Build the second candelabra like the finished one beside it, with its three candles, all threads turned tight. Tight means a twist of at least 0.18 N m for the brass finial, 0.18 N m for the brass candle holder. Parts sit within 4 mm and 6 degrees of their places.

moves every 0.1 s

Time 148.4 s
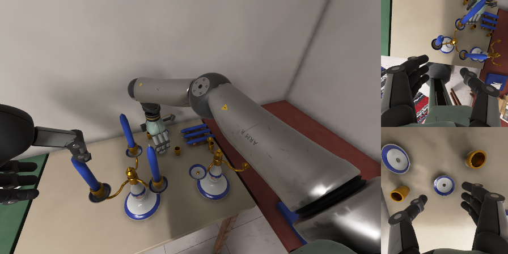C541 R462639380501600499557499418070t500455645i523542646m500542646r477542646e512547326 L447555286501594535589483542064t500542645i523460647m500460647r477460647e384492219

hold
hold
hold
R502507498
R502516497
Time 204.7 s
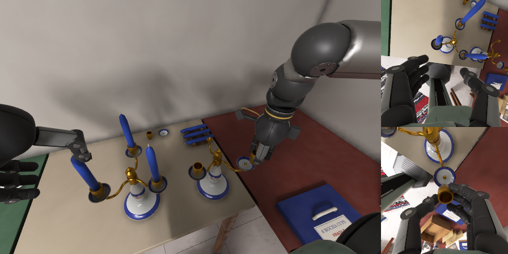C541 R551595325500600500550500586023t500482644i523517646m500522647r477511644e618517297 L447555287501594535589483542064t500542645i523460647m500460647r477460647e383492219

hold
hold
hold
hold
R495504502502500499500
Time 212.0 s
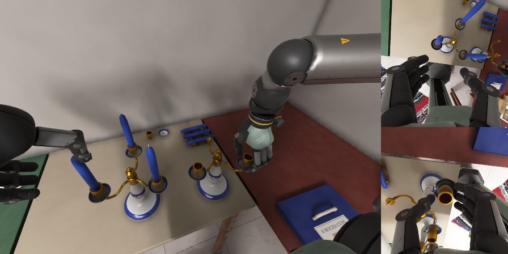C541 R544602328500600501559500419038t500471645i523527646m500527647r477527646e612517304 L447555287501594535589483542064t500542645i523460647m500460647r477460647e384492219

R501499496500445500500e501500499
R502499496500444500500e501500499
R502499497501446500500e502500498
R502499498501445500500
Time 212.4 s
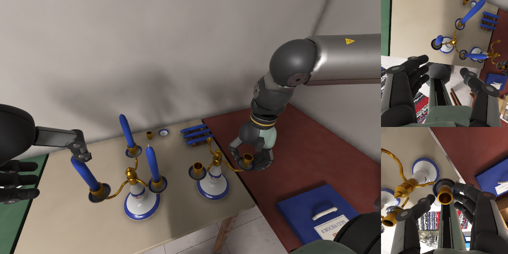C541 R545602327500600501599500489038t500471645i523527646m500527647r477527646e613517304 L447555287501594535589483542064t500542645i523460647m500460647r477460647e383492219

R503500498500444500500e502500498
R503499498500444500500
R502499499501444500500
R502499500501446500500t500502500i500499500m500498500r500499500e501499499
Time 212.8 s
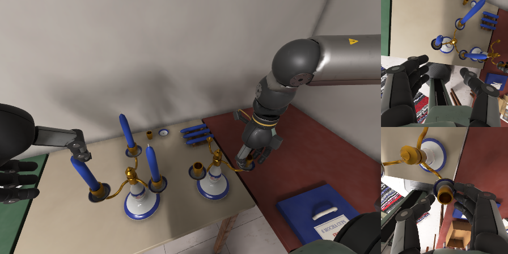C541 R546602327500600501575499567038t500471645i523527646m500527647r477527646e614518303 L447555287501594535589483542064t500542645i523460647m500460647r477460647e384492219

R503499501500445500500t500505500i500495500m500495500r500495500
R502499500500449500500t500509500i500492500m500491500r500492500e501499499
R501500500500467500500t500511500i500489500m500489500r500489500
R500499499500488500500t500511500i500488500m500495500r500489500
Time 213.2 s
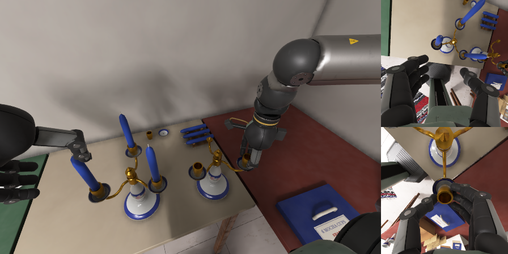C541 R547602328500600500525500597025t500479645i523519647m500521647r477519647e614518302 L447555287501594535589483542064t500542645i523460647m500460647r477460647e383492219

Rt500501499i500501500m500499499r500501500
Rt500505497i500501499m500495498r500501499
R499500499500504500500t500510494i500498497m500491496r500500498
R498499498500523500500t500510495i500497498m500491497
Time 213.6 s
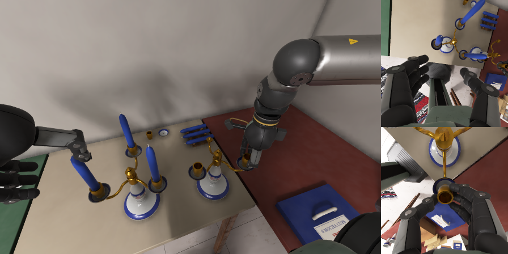C541 R547602328500600500531500595023t500481644i523518645m500522647r477517645e614518302 L447555287501594535589483542064t500542645i523460647m500460647r477460647e383492219

R497499497500544500500t500510496i500497499m500491497r500497499e499498501
R496499497500554500500
R495498498500556500500t500511496i500495499m500489497r500497499
R495498499499556500500e497499502
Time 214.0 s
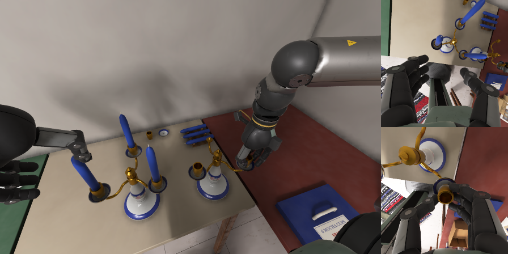C541 R545602327500600500589500546023t500482644i523518646m500522646r477514644e613518303 L447555287501594535589483542064t500542645i523460647m500460647r477460647e383492220

R495499500499557500500t500511496m500488497e496497502
R495499500500558500500e497498502
R496498501500556500500e497499503
R496499502500556500500e497500503
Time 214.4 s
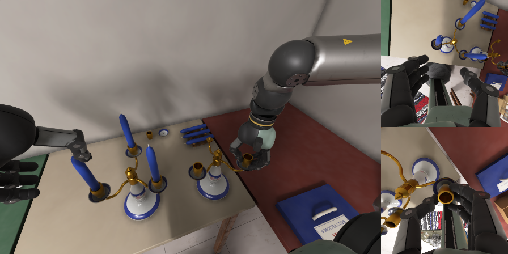C541 R544602327500600500593500464023t500482644i523518646m500522647r477513644e612517304 L447555287501594535589483542064t500542645i523460647m500460647r477460647e383493219

R497499502499556500500e497500503
R498498502499556500500
R498499503500557500500
R499499503500555500500e499501501
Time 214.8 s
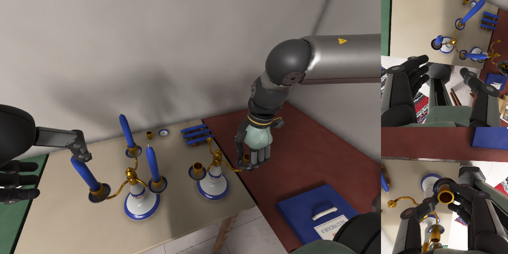C541 R543602329500600500536500407023t500482644i523518646m500522647r477513644e612518305 L447555287501594535589483542064t500542645i523460647m500460647r477460647e383492219

R500499503500557500500
R501499502500556500500
R501499502499556500500i500494498m500487496r500499500e501502501
R502499502499556500500
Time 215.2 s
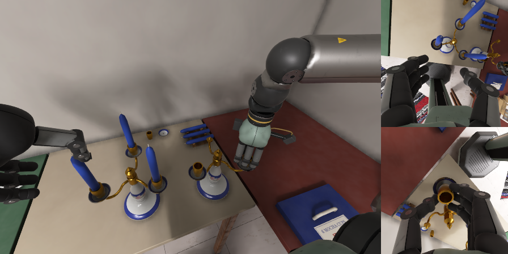C541 R544602330499600500454499411022t500482644i523518646m500522647r477513644e612519305 L447555287501594535589483542064t500542645i523460647m500460647r477460647e383492219

R502499501500556500500t500506498i500496499m500490497r500501501e501502500
R503499500500555500500t500508498i500495499m500489497r500501501
R503499500499556500500t500510497r500500501e501501499
R503499499499556499500t500512496i500494499m500489497r500498500
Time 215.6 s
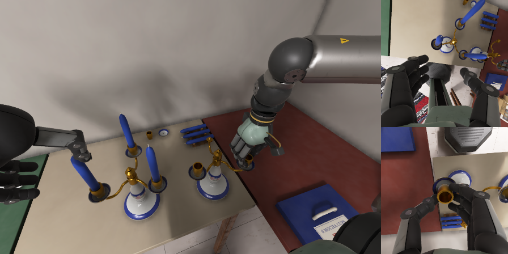C541 R545602331499600500403499475022t500481644i523518646m500521647r477513645e613520305 L447555287501594535589483542064t500542645i523460647m500460647r477460647e383492219

R503499498499555499500i500494498m500489497
R503499497500555500500t500510496e503504499
R502499496500556500500t500509497i500496499m500492498
R502499496499557500500t500503499i500499500m500497499r500501500e501501499
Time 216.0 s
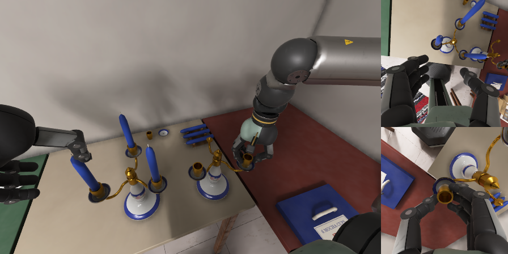C541 R547602330500600501416499555022t500481644i523517646m500521647r477512645e614522305 L447555287501594535589483542064t500542645i523460647m500460647r477460647e383492219

R501499495499556500500t500499500i500501500m500501500e501500499
R500499495500555500500r500502500e500501500
R499500495500552500500t500499500i500501500m500501500r500502500e500501500
R499500497499532500500i500502500m500501500r500502500
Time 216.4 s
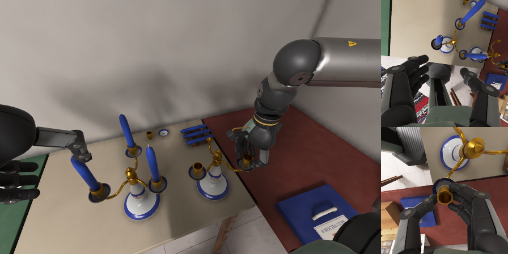C541 R547603329500600501478499597027t500479645i523518646m500523647r477514645e615522304 L447555287501594535589483542064t500542645i523460647m500460647r477460647e383492219

R500499498500509500500t500498500i500504500m500503500r500504500
R500499500500479500500t500493500i500507500m500507499r500510501
R499499502501456500500t500491500i500507500m500505499r500511501
R498499502501447500500t500494500r500509501e497496501
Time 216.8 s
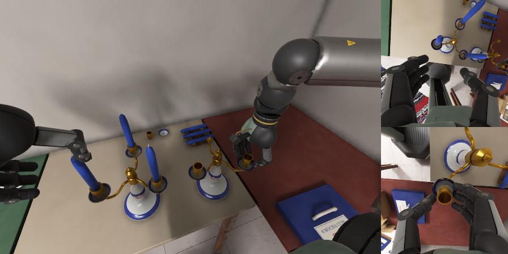C541 R547602330500600501442499581038t500473645i523525646m500528646r477523646e615523304 L447555287501594535589483542064t500542645i523460647m500460647r477460647e383492219

R498499502501445500500m500499500
R498499501500445500500r500503501
R498499501500445500500e496496502
R497499500501445500500
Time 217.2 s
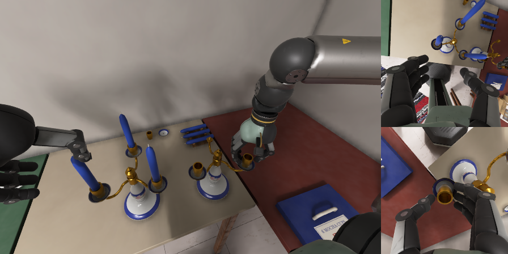C541 R546602331500600500401500512038t500471645i523527646m500527646r477527647e614521305 L447555287501594535589483542064t500542645i523460647m500460647r477460647e383492219

R497499500501445500500
R497500499501446500500e496496501
R496500498501445500500
R497499497501445500500
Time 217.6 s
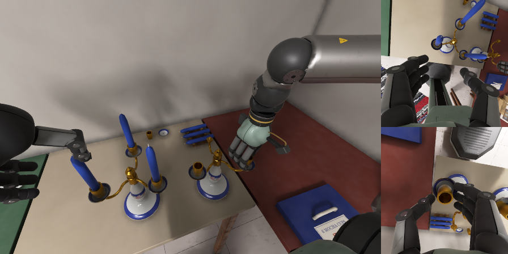C541 R544602330500600501423500436038t500471645i523527646m500527646r477527647e613520305 L447555287501594535589483542064t500542645i523460647m500460647r477460647e384492219

R497499497500444500500e497495501
R498499497500445500500
R498499497501445500500
R498499496501445501500e499498499
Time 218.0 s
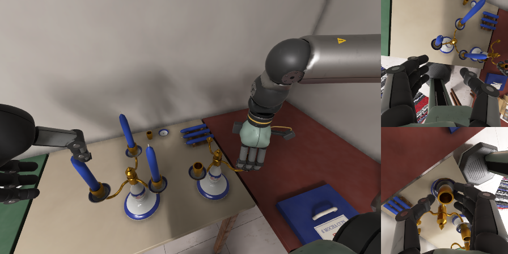C541 R544602329500600500496500400038t500471645i523527646m500527646r477527647e612519305 L447555287501594535589483542064t500542645i523460647m500460647r477460647e384492219

R499499496501445501500e499496498
R500499496501445500500e499497499
R501499495501444500500e500499499
R501499496501444500500e501500499
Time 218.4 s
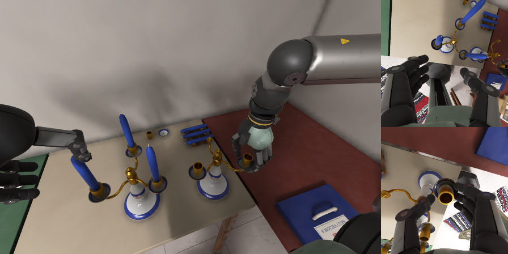C541 R544602328500600500571501429038t500471645i523527646m500527646r477527647e612518304 L447555287501594535589483542064t500542645i523460647m500460647r477460647e384492219

R501499496501445500500e501499499
R502500497501445500500e501499498
R503499497501445500500
R503499498501444500500
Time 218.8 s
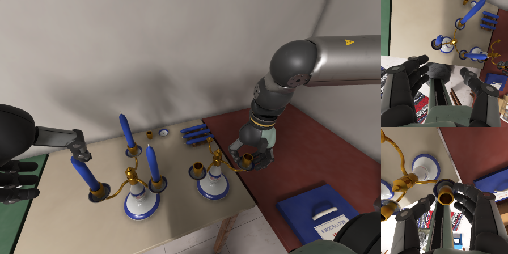C541 R545602327500600501600500505038t500471645i523527646m500527646r477527647e613518303 L447555287501594535589483542064t500542645i523460647m500460647r477460647e384492219

R503499498500444500500e501499499
R502499499500446500500
R502499500501446500500t500501500i500499500m500499500r500498500
R503500500501446500500t500505500i500495500m500495500r500495500e501500498
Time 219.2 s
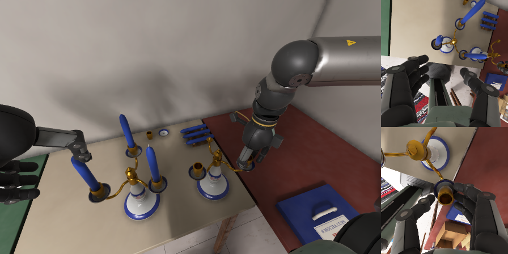C541 R546603328500600500564500577037t500472645i523526646m500527646r477526647e614518303 L447555287501594535589483542064t500542645i523460647m500460647r477460647e383492219

R502499500501449500500t500508500i500492500m500492500r500491500
R501499500501467500500t500511500i500490500m500489500r500489500
R500499499500488500500t500512500i500489500m500501500r500489500
Rt500501499i500501500m500499499r500501499
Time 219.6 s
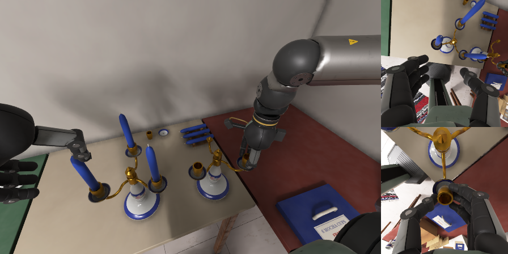C541 R546602328500600500530500595026t500480646i523516647m500524647r477515647e614518302 L447555287501594535589483542064t500542645i523460647m500460647r477460647e383492219

R499499499500500500500t500504497i500501499m500495498r500501499
Rt500509495i500499498m500490497r500500498
R500500499500504500500t500510495r500497498
R499499498500523500500t500512496i500495499m500489498r500494499e499498500
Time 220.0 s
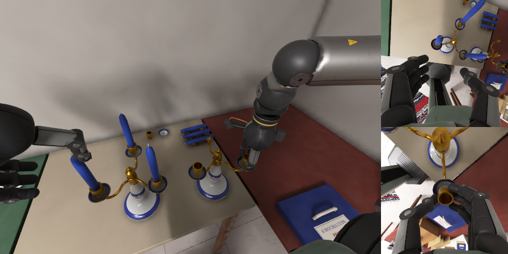C541 R546602328500600500536500593025t500481644i523516645m500523646r477515645e614518303 L447555287501594535589483542064t500542645i523460647m500460647r477460647e383492219

R497499498500543500500m500489497r500496499
R497499499499553500500m500488497e497498502
R497499499499555500500t500512496i500497499m500487497r500498500
R497499500500555500500
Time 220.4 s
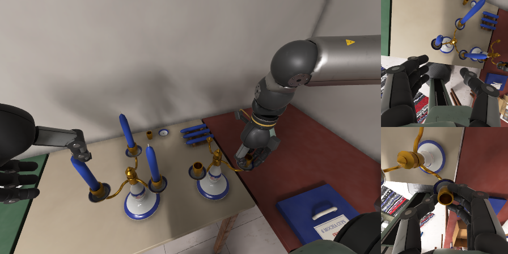C541 R545602327500600500591500541024t500481644i523515645m500523647r477511644e613518303 L447555287501594535589483542064t500542645i523460647m500460647r477460647e383492220

R497499501500555500500i500497499e497499503
R497499501499555500500
R497499502499556500500
R498499502500556500500t500512496i500496499m500485496r500499500e497499502
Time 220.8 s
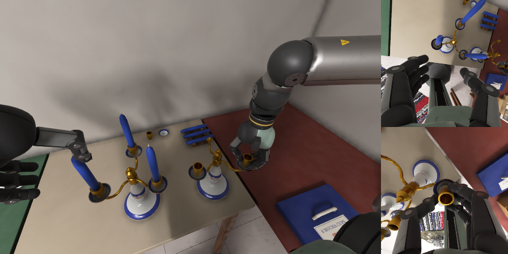C541 R544603328500600500592500460024t500482644i523515645m500523647r477511644e612518305 L447555287501594535589483542064t500542645i523460647m500460647r477460647e383492220

R499499502500555500500
R499499502500555500500
R500500503499555500500e498501502
R501500502499555500500
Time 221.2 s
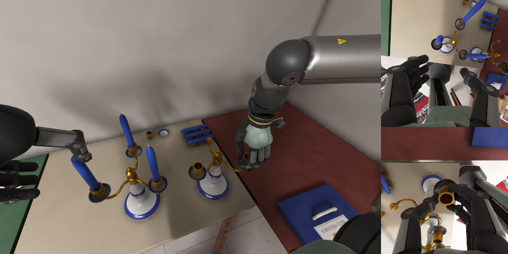C541 R544603329500600500533500406024t500482644i523515645m500524647r477510644e612518305 L447555287501594535589483542064t500542645i523460647m500460647r477460647e383492219

R501499502500555500500
R502500502500556499500e500501501
R502500501500555499500
R502499501500556500500e501502500
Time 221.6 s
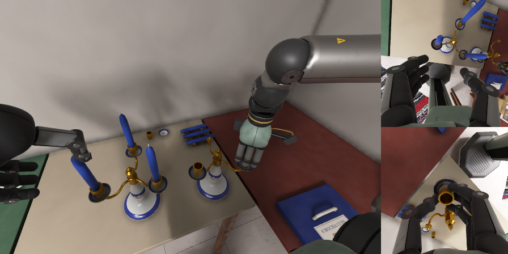C541 R545603330500600500453500412024t500482644i523515645m500523647r477510644e612519306 L447555287501594535589483542064t500542645i523460647m500460647r477460647e384492219

R503500501500556500500
R503500500499556500500e502502499
R503500499499554500500
R502500499500554499500
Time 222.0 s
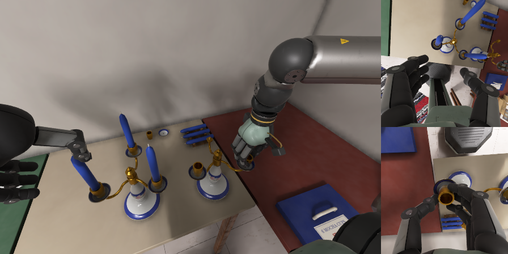C541 R546603330499600500403499475024t500482644i523515645m500523647r477510644e614521305 L447555287501594535589483542064t500542645i523460647m500460647r477460647e384492220

R502500498500556499500e501501500
R502499497500556500500
R502499497500555500500t500508497m500488497
R501500497499555500500t500503499i500499500m500496499e501502500
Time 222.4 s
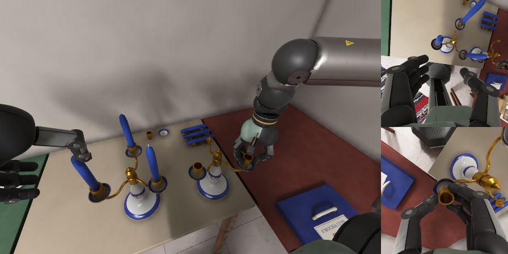C541 R547603330499600500416499555024t500482644i523515645m500523647r477510644e615523305 L447555287501594535589483542064t500542645i523460647m500460647r477460647e383492219

R500500497499555500500t500499500i500501500m500501500
R500500497499555499500r500501500e499499501
R500500497499552499500i500502500m500501500r500502500
R499499497500532500500t500500499i500502500m500501500
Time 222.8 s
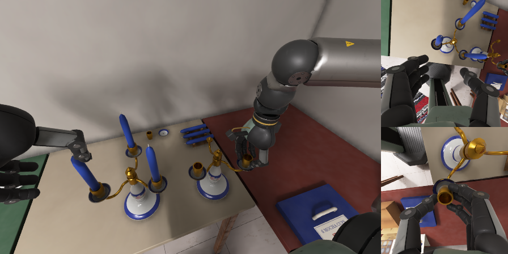C541 R547603329500600500477500597028t500479645i523516646m500525648r477511644e615523305 L447555287501594535589483542064t500542645i523460647m500460647r477460647e383492219

R499499498500508500500t500498500i500504500m500503500r500504500
R500499500501479500500t500493499i500509500m500506499r500510501e499497499
R500499502501457500500t500491500i500509501r500513502
R500499502501446500500t500493500m500502499r500512502
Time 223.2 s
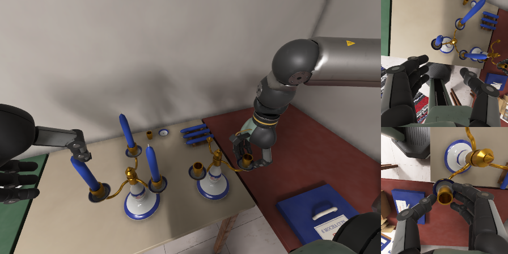C541 R547603329500600500442500582039t500473644i523524646m500530647r477521646e615522304 L447555287501594535589483542064t500542645i523460647m500460647r477460647e384492219

R499499501500444500500t500497501m500499500e498496501
R499500501500444500500m500498500
R498499501501446500500i500501500m500498500r500502500
R497499501501444500500e497495501
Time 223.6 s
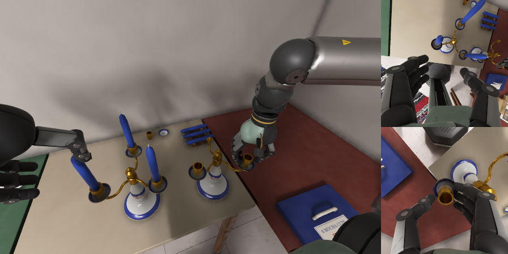C541 R546603330500600500401500512039t500471645i523526646m500528647r477526646e614522305 L447555287501594535589483542064t500542645i523460647m500460647r477460647e383492219

R497499500501445500500r500501500
R497499500501444500500
R497499499500445500500e497496502
R497499498500445500500
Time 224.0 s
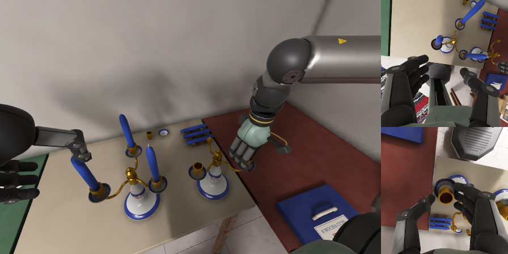C541 R545603331500600500424500435039t500471645i523527646m500528647r477527646e613520305 L447555287501594535589483542064t500542645i523460647m500460647r477460647e383492219

R497499497501445501500e497496500
R497499497501445501500
R498499497501445500500
R498499496501445500500e497497500
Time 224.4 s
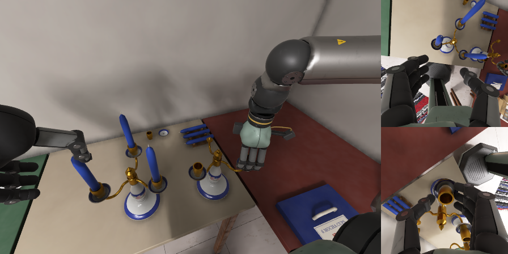C541 R544603330500600500498500400039t500471645i523527646m500528647r477527646e612519305 L447555287501594535589483542064t500542645i523460647m500460647r477460647e383492219

R499499496501445500500e498496498
R500499496501446500500e499497499
R501499495500445500500e500498499
R501499496500445500500e501499499
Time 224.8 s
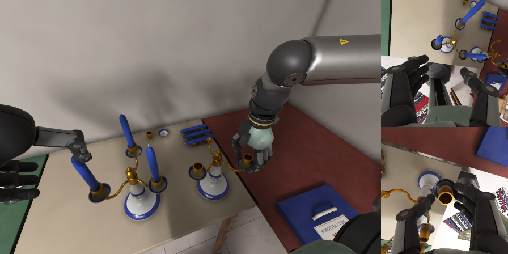C541 R544603328500600500572500430039t500471645i523527646m500528647r477527646e612518305 L447555287501594535589483542064t500542645i523460647m500460647r477460647e384492219

R501500497501445500500e501500499
R502499497501445501500
R502499497500446500500e502500499
R503499498501445500500
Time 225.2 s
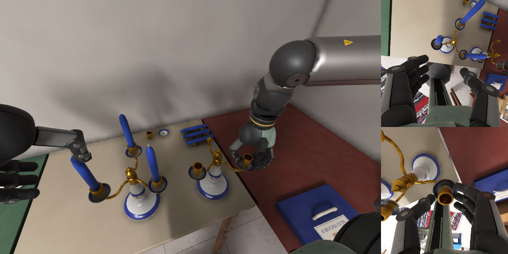C541 R545603328500600500600500505039t500471645i523527646m500528647r477527646e613518304 L447555287501594535589483542064t500542645i523460647m500460647r477460647e383492219

R503499498501445500500e501499498
R503499499500444500500
R502499499500444500500t500502500i500498500m500498500r500499500e501499499
R502500500501445501500t500506500i500495500m500495500r500495500
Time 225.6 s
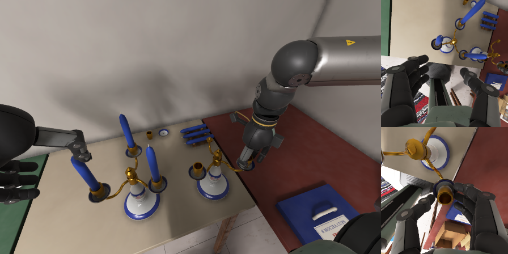C541 R546603328500600500564500577037t500472645i523526646m500527647r477526646e614518303 L447555287501594535589483542064t500542645i523460647m500460647r477460647e383492219

R502499501501449501500m500495500e501499498
R502499500500467500500t500506500i500495500m500495500r500495500
R500499499500489500500t500506500i500495500m500495500r500495500
Rt500506500i500495500m500498500r500495500
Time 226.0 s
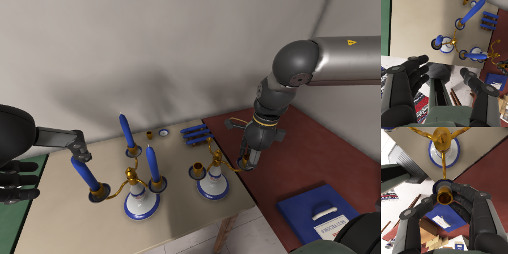C541 R546603328500600500529500596027t500478645i523520646m500523647r477520646e614518302 L447555287501594535589483542064t500542645i523460647m500460647r477460647e383492219

Rt500501500i500495500m500500499r500495500
R500500499500504500500i500495500m500500499r500495500
R499500498500523500500i500495500r500495500
R498499498500545499500t500500499i500495500r500495500e498499502
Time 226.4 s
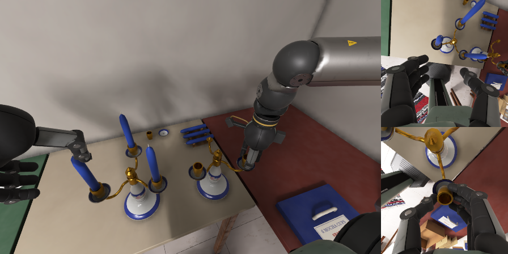C541 R546603328499600500551500586028t500478646i523515647m500524646r477514647e614519303 L447555287501594535589483542064t500542645i523460647m500460647r477460647e383492219

R498499497500556499500i500501500r500495500
R497499497500556500500m500501500r500495500e498499501
R497500498500556500500i500502500r500495500
R497499499500556500500r500495500e497498503
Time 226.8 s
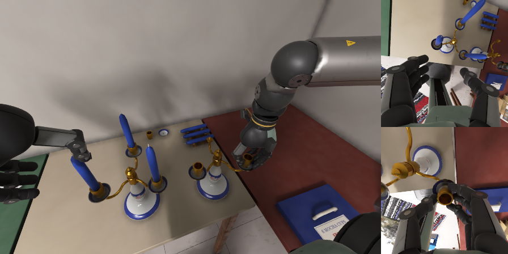C541 R545603327500600501598500519029t500478645i523516647m500524646r477509647e613518303 L447555287501594535589483542064t500542645i523460647m500460647r477460647e384492219

R497499500500556500500r500495500
R497499500499557500500t500504499i500498499m500498500r500499499e496498503
R498500500499557500500t500513495i500493497m500493498r500495497
R498499501500557500500t500522491i500488496m500488497r500491495
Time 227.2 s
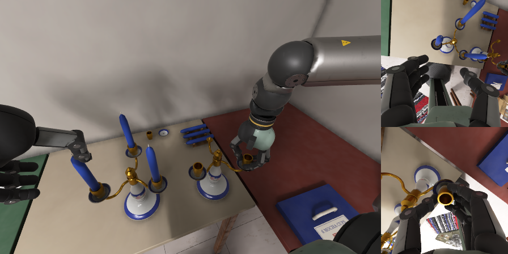C541 R544603328500600501579500438025t500481644i523514646m500523646r477504645e612518304 L447555287501594535589483542064t500542645i523460647m500460647r477460647e384492219

R499499501500556500500t500525488i500486495m500485495r500489494e497499502
R499499501500557499500t500523489r500492496
R500499500500557499500t500523489m500484495
R500499500500554500500i500486495r500498500e499501501
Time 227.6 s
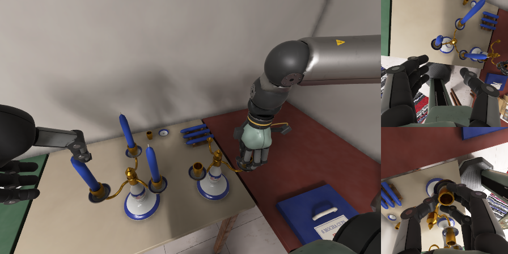C541 R544603329501600501507501400023t500483643i523513646m500524646r477495640e611518305 L447555287501594535589483542064t500542645i523460647m500460647r477460647e384492219

R500499500500545501500
R500499500500535500500
R500499500500529500500
R500499500500528500500e500499500
